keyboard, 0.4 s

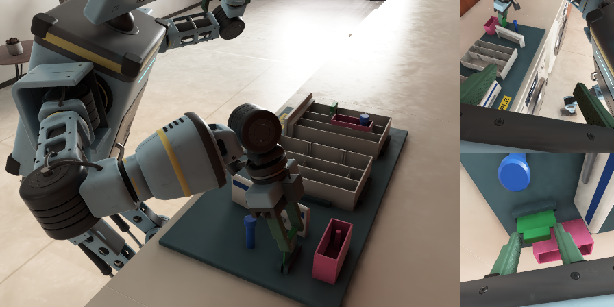R 89 515 537, 30 94 -17, 49 0 87, 46. L -20 251 1128, -14 54 -83, -93 21 29, 110. Base. Camera 593, -2 54 84, 100 3 0

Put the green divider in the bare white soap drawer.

R> a1 r6 w1 x16
